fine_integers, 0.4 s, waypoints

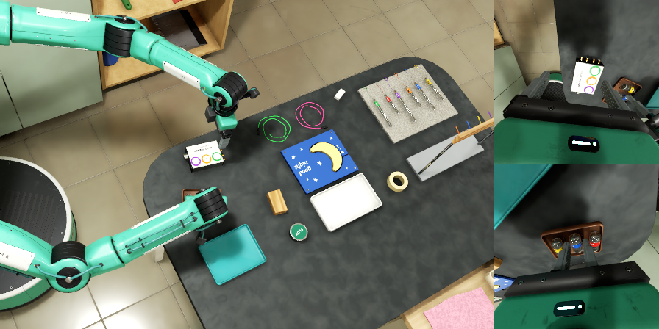R 743 -56 884, -6 36 -93, -99 -14 1, 23. L 757 154 964, -4 -2 -100, 39 -92 0, 100. Camera 666 -634 2340, 12 44 -89, 98 7 17
74327,-5570,88426,-21724,18864,4147,2334,75735,15383,96385,30714,6230,-690,9988

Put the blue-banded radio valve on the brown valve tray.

72635,-6568,94487,-21718,18865,4144,2334,75726,15385,96397,30708,6237,-710,9988
